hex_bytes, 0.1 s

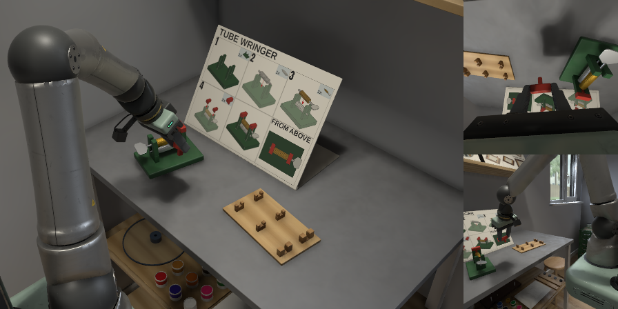R -131 815 1050, 42 88 21, -69 16 71, 39. Camera 1823, 0 63 78, 100 0 0

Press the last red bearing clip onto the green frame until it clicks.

7EB9007E280475F8B3FF2
